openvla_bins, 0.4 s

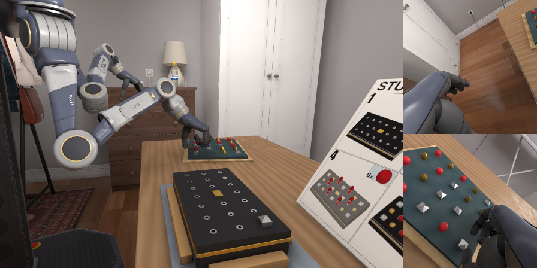R -15 56 780, 0 98 21, 97 -5 22, 14, tips 17 27 107, 17 67 108, 7 43 74, -10 40 66, -21 39 59. L -336 -175 1092, 1 98 20, -85 11 -51, 96, tips 15 12 123, 21 -106 124, 4 -106 125, -13 -107 122, -28 -104 102. Base. Camera 248, 0 -98 -21

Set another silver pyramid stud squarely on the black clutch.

127 133 129 128 128 128 37 128 128 128 128 128 128 128 128 128 128 128 128 128 128 128 128 128 128 128 128 128 255 128 128 128 128 128 128 128 128 128 128 128 128 128 128 128 128 128 128
